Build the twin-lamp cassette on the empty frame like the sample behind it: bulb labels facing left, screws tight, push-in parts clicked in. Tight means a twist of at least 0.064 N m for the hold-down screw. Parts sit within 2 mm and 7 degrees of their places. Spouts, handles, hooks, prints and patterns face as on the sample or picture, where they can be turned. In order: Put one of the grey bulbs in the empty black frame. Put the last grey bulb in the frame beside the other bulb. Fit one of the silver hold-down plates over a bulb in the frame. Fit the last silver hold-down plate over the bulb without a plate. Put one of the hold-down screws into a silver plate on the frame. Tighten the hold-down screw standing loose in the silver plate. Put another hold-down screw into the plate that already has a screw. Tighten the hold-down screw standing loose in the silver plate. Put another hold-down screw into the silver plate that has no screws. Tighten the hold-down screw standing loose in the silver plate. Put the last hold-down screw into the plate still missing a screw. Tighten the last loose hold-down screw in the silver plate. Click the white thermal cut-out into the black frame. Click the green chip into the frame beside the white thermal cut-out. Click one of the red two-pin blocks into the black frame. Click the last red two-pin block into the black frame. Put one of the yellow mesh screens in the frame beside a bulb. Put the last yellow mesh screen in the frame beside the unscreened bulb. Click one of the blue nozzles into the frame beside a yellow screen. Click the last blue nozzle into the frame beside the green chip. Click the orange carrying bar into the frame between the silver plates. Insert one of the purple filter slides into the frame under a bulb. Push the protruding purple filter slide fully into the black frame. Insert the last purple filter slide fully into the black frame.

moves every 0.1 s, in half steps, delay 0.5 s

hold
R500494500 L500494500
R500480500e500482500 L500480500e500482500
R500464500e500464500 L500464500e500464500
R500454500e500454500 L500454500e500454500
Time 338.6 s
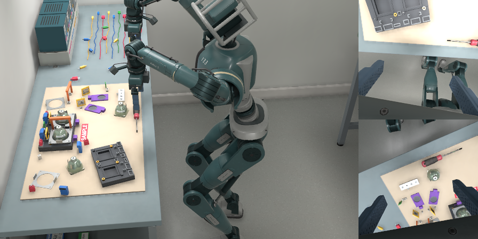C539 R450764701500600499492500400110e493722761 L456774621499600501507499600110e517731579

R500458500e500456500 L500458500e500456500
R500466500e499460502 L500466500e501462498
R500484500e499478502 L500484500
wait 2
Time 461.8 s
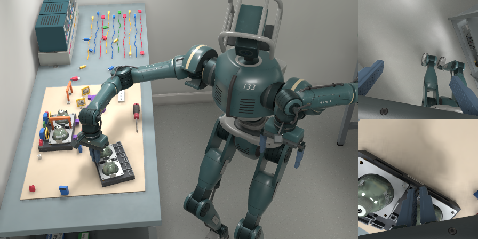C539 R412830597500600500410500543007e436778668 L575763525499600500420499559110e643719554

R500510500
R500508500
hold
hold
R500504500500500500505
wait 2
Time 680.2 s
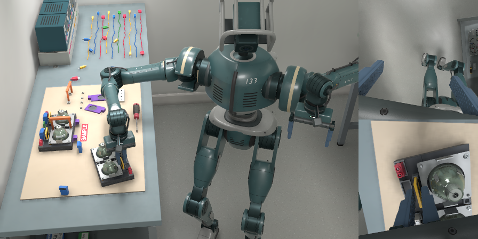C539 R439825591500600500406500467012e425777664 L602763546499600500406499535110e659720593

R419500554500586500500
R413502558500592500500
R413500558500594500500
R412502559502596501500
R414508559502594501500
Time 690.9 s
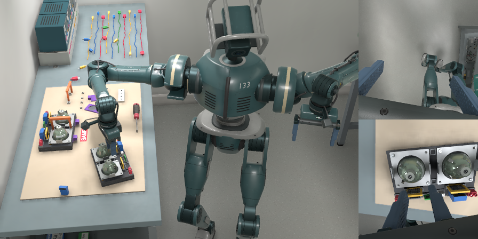C539 R430813591500600500454500589034e413769663 L605763545499600500402499522110e656720599

R493500496500496500500
R483500489500488500506
R468500476500478500500
R451500465500468500500
R432500453500456500500
R418502445500448500500
R409506438499442502500
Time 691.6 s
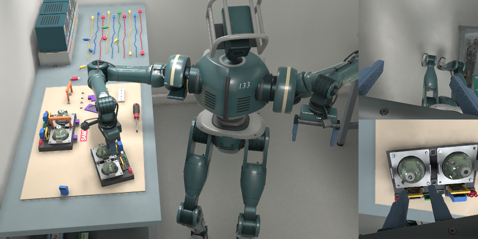C539 R429813590500600500451500587038e412769662 L605763545499600500402499522110e656720599

R403512435497438501500
R405524436499438502500
R412540439499442502500
R425550446499450502500
R437552457499460502500
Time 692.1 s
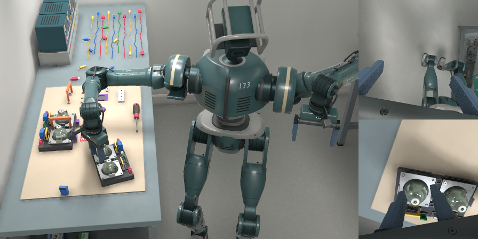C539 R413813580500600501425500566040e412773651 L605763545499600500402499522110e656720599

R457540470498472504500
R475526482498482504500
R489512492
hold
hold
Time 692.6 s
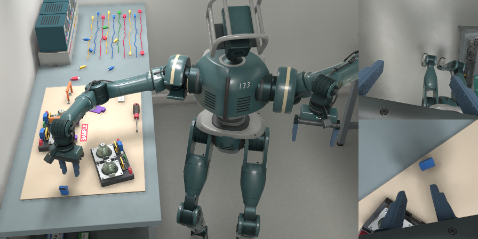C539 R391822565501600501402500522040e415778633 L605763545499600500402499522110e656720599

R499500502500500500500
hold
hold
R498504499
R499510497500502500500
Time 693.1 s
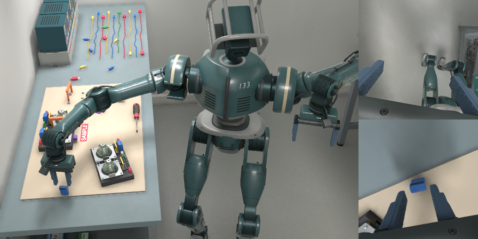C539 R386826561499600500401499511040e416779630 L605763545499600500402499522110e656720599

R499520497
R500526500
R500522500
R500514500
R500508500
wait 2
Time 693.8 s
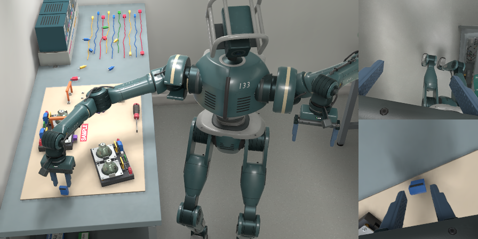C539 R386830561499600500401499512040e416780629 L605763545499600500402499522110e656720599

R500500500498500499477
hold
R500500500500500500500
hold
hold
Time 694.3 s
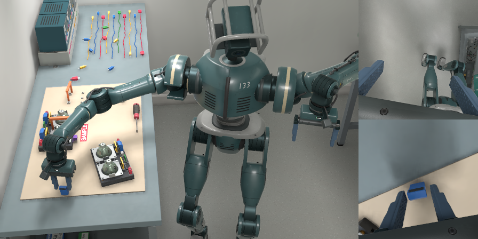C539 R386832561499600500401499512040e416781630 L605763545499600500402499522110e656720599

hold
hold
hold
R502486501500502500500
R505468503500504500500
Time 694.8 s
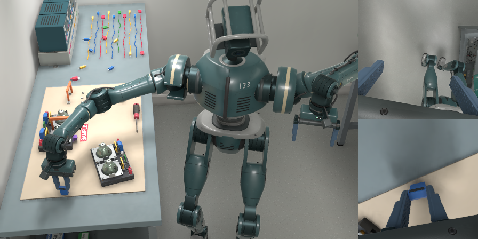C539 R386832561499600500401499512027e416781630 L605763545499600500402499522110e656720599

R519442510500510500500
R537424520500520500500
R558416531500532500500
R575424542501544498500
R593446552501552498500
R605472558501558498500
R610490561501562498500
R610498561501562498500
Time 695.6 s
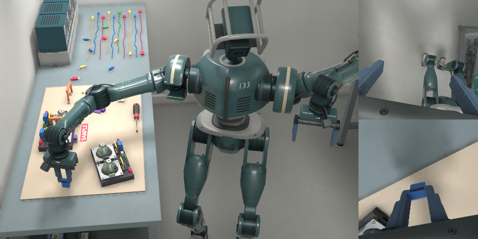C539 R393817565499600499403499525027e414777636 L605763545499600500402499522110e656720599

R608502560501562498500
R606502557501560498500
R593506550499554497500
R576512541500544496500
R555528529502532496500
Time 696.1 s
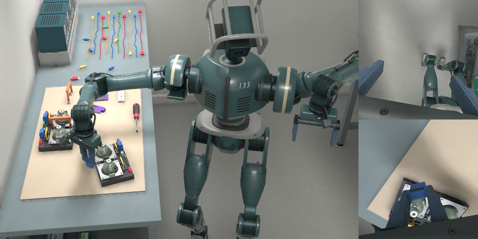C539 R419810579498600499428499569027e412773652 L605763545499600500402499522110e656720599

R535540519501520498500
R518550509
R507552504
R500542500
R498526499
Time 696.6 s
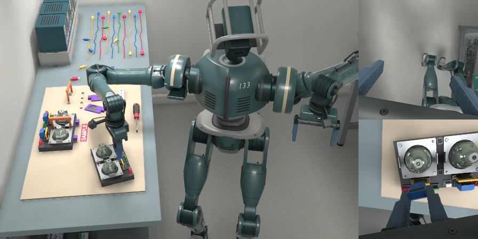C539 R440811591499600499461500592027e412771659 L605763545499600500402499522110e656720599

hold
R500504500
hold
hold
hold
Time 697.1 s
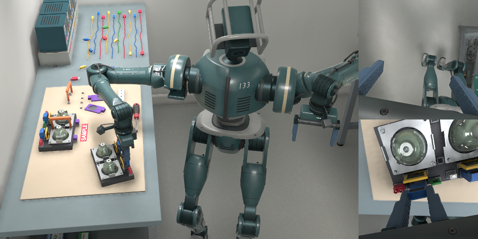C539 R443823592500600500466500594027e412771660 L605763545499600500402499522110e656720599

R501504498
R501508498500502500500
R500512500
R500512500
R500512500
R500514500
R500518500
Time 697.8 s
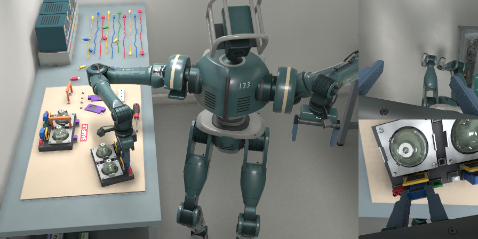C539 R443825592500600500467500594027e412771660 L605763545499600500402499522110e656720599

R500520500
R500518500
hold
hold
R500512500
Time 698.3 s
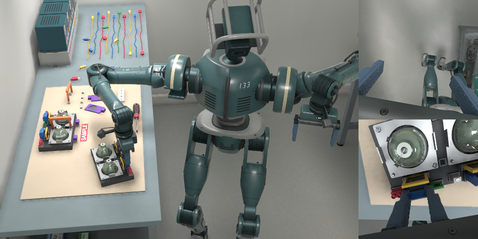C539 R443827592499600500467500595027e412772660 L605763545499600500402499522110e656720599

R500506500
R500500500
R500496500
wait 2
R500500500
hold
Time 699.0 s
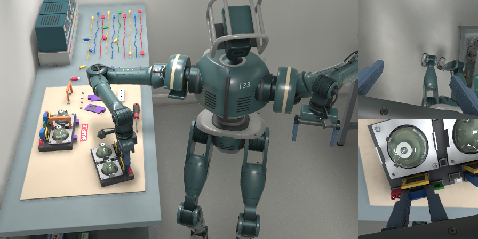C539 R443827592499600500467500595027e412772660 L605763545499600500402499522110e656720599

hold
hold
R500500500500500500510
R500500500500500500507
hold
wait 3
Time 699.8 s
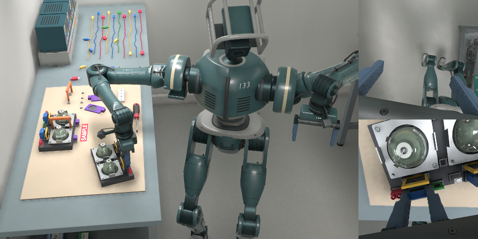C539 R443826592500600500467500594027e412772660 L605763545499600500402499522110e656720599

R500484500
R499466502
R492454507500502500500
R484454517500508500500
R467470532500516500500
R451488549500524500490
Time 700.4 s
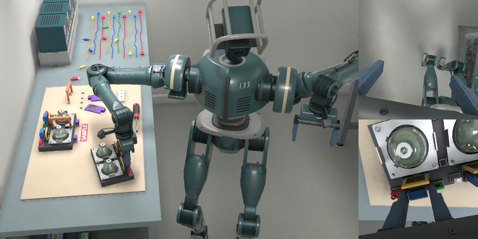C539 R443824592500600500467500594034e412772660 L605763545499600500402499522110e656720599

R432500568500534500500
R420502582500542500500
R414500593500546500500e553436605
R414500597500546500500e558446595
R415500600500548500500e559460584
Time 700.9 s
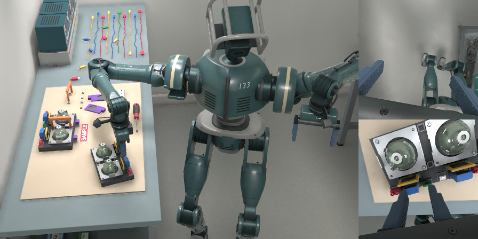C539 R437817598499600500477500597029e414765670 L605763545499600500402499522110e656720599

R419500600500546500500
R421500601500546500500
R425500603502546501500
R426500605502548501500e545484540
R429502607502548501500e538494534
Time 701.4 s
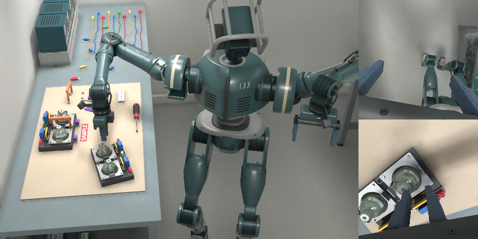C539 R414817624500600500521500598024e427750695 L605763545499600500402499522110e656720599

R431502608500546500500e534498530
R435500608500546500500e528500524
R437500609502546501500
R440500613502546501500
R441502614500546500500
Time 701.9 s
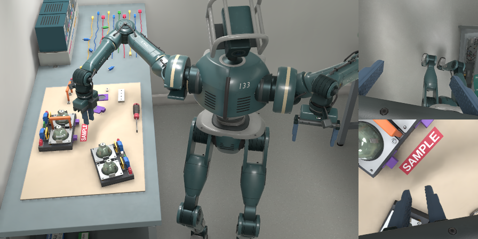C539 R397817649499600500556500583024e440745708 L605763545499600500402499522110e656720599

R444502613500546500500e502510505
R447504617502548501500e492518502
R449508616502546501500e487524500
R452510615500546500500
R455512614500544500500
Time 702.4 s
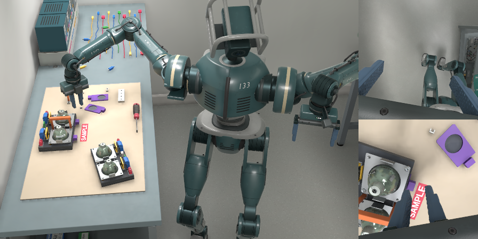C539 R381817678500600500585500553024e445745712 L605763545499600500402499522110e656720599

R463512598502538501500
R471510580502530501500
R480506555502522501500
R487504534502514501500
R494502515
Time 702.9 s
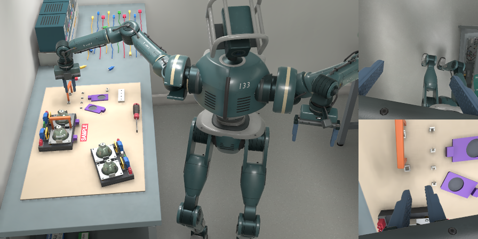C539 R367819711500600499599500510024e441751711 L605763545499600500402499522110e656720599

hold
hold
hold
R498506499
R498512499
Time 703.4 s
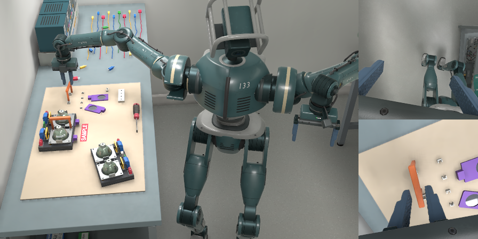C539 R363821722500600500600500496024e436756708 L605763545499600500402499522110e656720599

R498520499
R498526499
R500524500
R500516500
R500508500
hold
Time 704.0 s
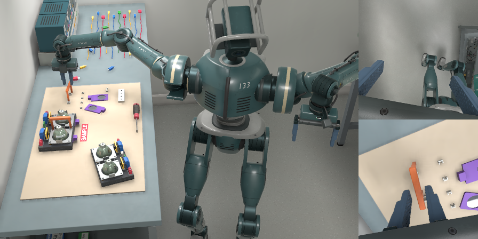C539 R363823722500600500600500496024e436757708 L605763545499600500402499522110e656720599

R500500500
R500500500500502500476
hold
hold
hold
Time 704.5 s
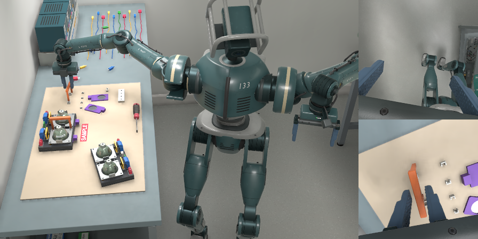C539 R363827721500600500600500496024e436759708 L605763545499600500402499522110e656720599

hold
hold
R500486500
R501468498500498500500
R501440485500492500500
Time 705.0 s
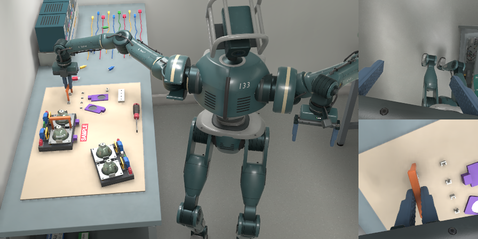C539 R363827721500600500600500495010e436758708 L605763545499600500402499522110e656720599

R504418466500486500500e510460503
R508408438500476500500
R510414417498468499500
R516438393498458499500
R521464380498452499500
R526484375500450500500
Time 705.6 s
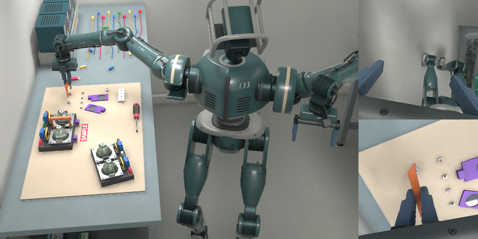C539 R363813717499600501600501502010e437753708 L605763545499600500402499522110e656720599

R529496373500448500500e498492495
R535500376498448499500
R540500378498448499500
R544500383498450499500
R549500383498448499500
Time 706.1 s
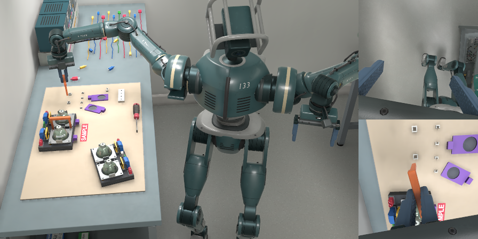C539 R368801688499600501591500541010e441742707 L605763545499600500402499522110e656720599

R552500385498448499500e478508482
R556500387500448500500e473512479
R561500390500450500500e470514475
R565500392498450499500
R570500395498448499500
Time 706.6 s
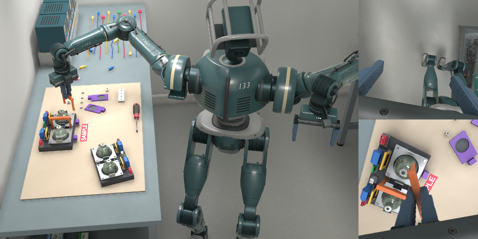C539 R378801660499600500567500575010e438740704 L605763545499600500402499522110e656720599

R573500396498448499500
R579502399499448497500
R581506400499450497500
R582518406500452500500
R580530414500454500500
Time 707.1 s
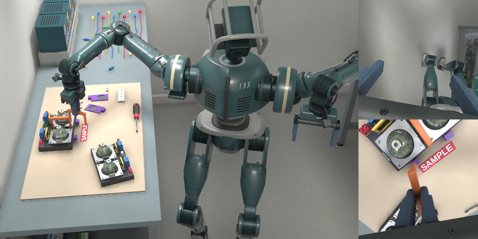C539 R394801631499600500526500597010e430744697 L605763545499600500402499522110e656720599

R569544430498462499500
R552554449498472499500
R534552470500482500500
R517544484500490500500
R506532494
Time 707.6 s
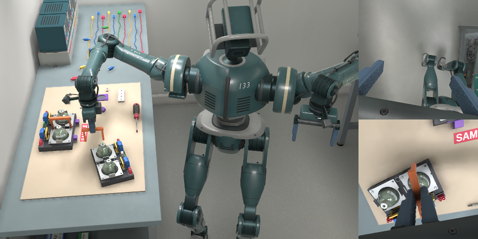C539 R415805606500600501481499598010e419753681 L605763545499600500402499522110e656720599

R501522498
hold
hold
hold
R500502500
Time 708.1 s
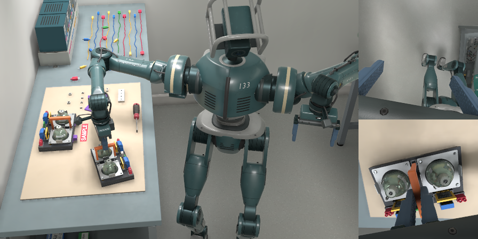C539 R423817598500600500466500594010e415760673 L605763545499600500402499522110e656720599

R500508500
R498512499
R498512499
R500512500
R500512500
R500512500
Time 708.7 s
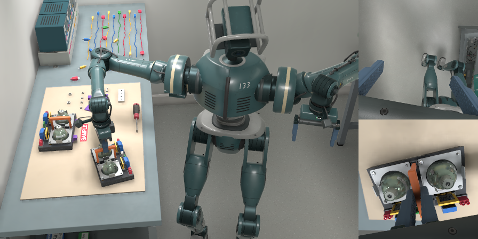C539 R423818598500600500467500594010e415760673 L605763545499600500402499522110e656720599

R500512500
R500516500
R500518500
hold
hold
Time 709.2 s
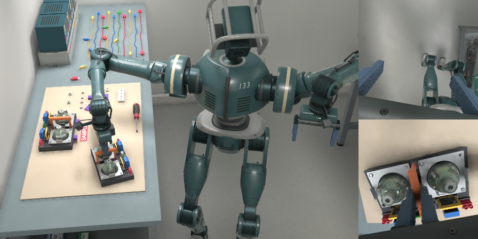C539 R423821598500600500467500594010e415760673 L605763545499600500402499522110e656720599

R500512500
R500506500
R500502500
R500496500
hold
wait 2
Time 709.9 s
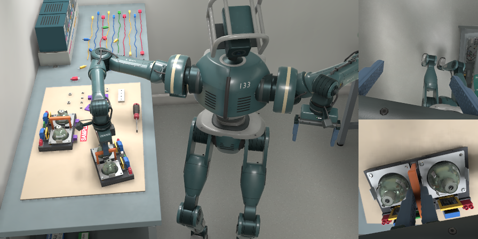C539 R423821598500600500467500594010e415760673 L605763545499600500402499522110e656720599

R500500500
hold
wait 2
R500500500500500500510
R500500500500500500507
hold
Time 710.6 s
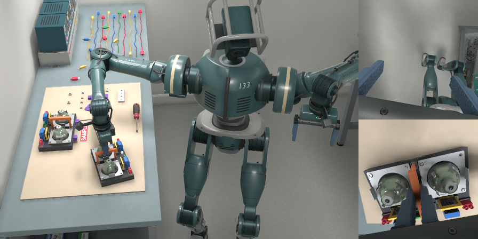C539 R423821598500600500467500594010e415760673 L605763545499600500402499522110e656720599

hold
hold
hold
R500482500
R500464500
R500456500
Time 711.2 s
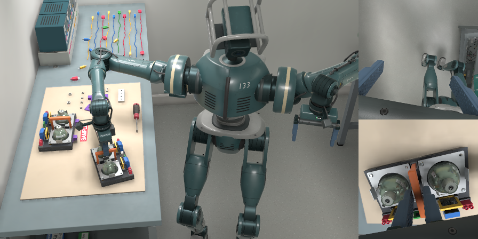C539 R423821598500600500467500594017e415760673 L605763545499600500402499522110e656720599

R500462500
R500478500
R500492500
hold
hold
B501501495
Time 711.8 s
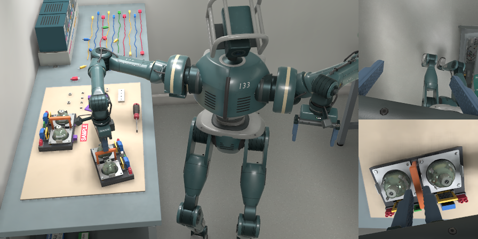C539 R423814598500600500467500594017e415760673 L605763545499600500402499522110e656720599

B505506482
B510512464
B515517448
B518519439
B519520437
B517518441
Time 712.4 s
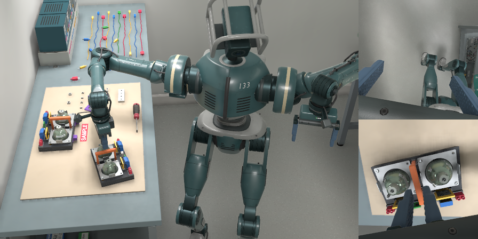C539 R422813601500600500470500595017e416760675 L603763542499600499403499525110e655720597

B513515454
B508509472
hold
hold
hold
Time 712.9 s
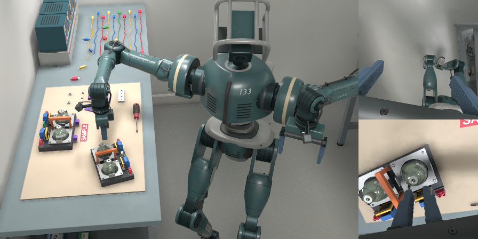C539 R421813616500600500489500599017e430760690 L587763523499600500410499543110e648720565

hold
hold
R497500510
R491500525500500500540
R482500547500500500540
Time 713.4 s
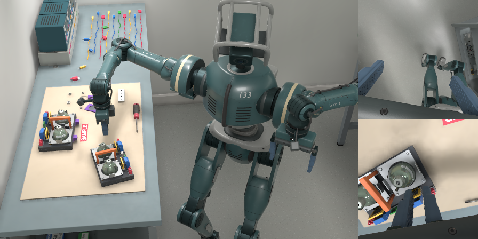C539 R421813620500600500493500600017e434760694 L582763519499600500412499547110e646720558

R475500568500500500540
R466500593500500500532
R459500610500498500500
R456500621e569458553
R456498621e564472546
R456500624e558482540
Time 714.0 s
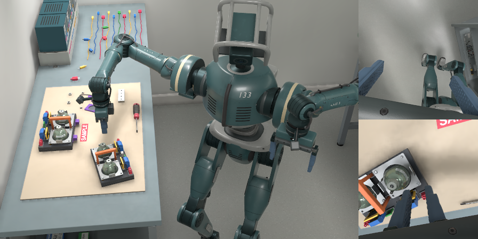C539 R419813626500600500493500600032e440752700 L582763519499600500412499547110e646720558

R456500624
R455504623500498500500
R455510623
R456522621502498501500
R456536621502498501500e505522512
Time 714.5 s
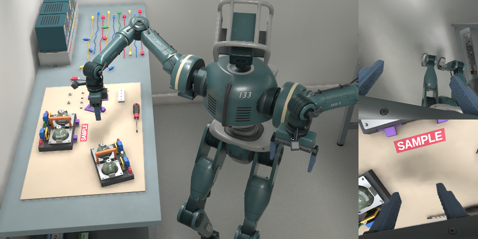C539 R408813655500600500493500600060e457741712 L582763519499600500412499547110e646720558

R457556620e494532508
R457570615502498501500e482542504
R461568602
R468558581502498501500
R480542555
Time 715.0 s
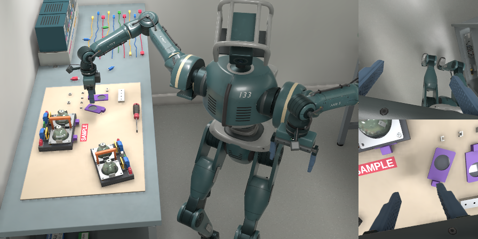C539 R397816687500600500492500600060e463743717 L582763519499600500412499547110e646720558

R488526532
R492512514
hold
hold
hold
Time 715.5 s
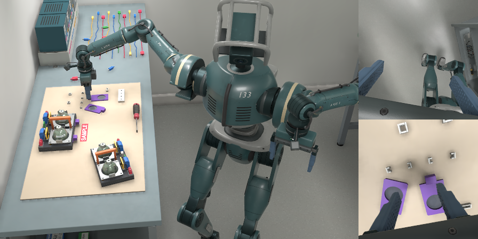C539 R387832715500600500490500600060e458752717 L582763519499600500412499547110e646720558

R500504500500500500473
R500510500
R501518498
R499524497
R500522500
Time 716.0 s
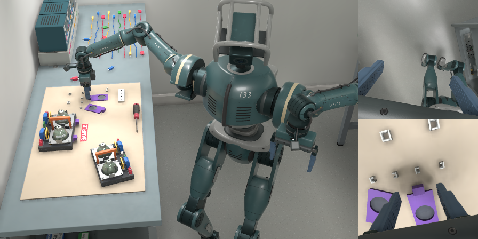C539 R386833717500600500490500600060e457753717 L582763519499600500412499547110e646720558

R499514502
R500506500
R500502500
hold
R500500500502500501479
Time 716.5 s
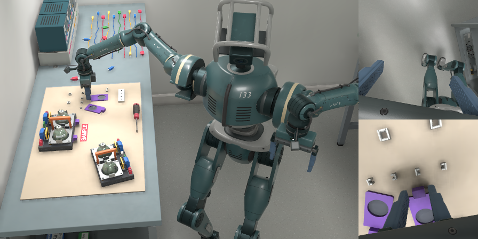C539 R386838716500600500490500600033e456755716 L582763519499600500412499547110e646720558

R500500500
hold
hold
hold
hold
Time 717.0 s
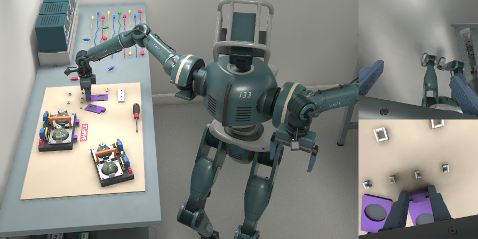C539 R386839716500600500490500600033e455755716 L582763519499600500412499547110e646720558

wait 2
R501486498
R501470494
R501442478500498500500e513482505
R500422457
R502414433498496499500
R502420411498494499500
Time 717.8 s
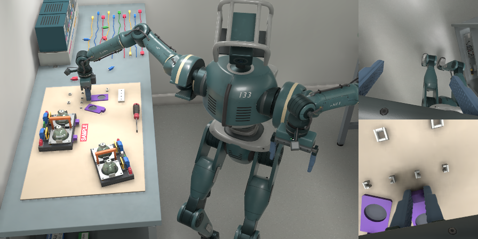C539 R386839716500600501490499600019e456754716 L582763519499600500412499547110e646720558

R501444392498494499500
R501468378501494498500
R502488374501492498500e468502476
R503496372498492499500e461514475
R502500374497492501500e457520470
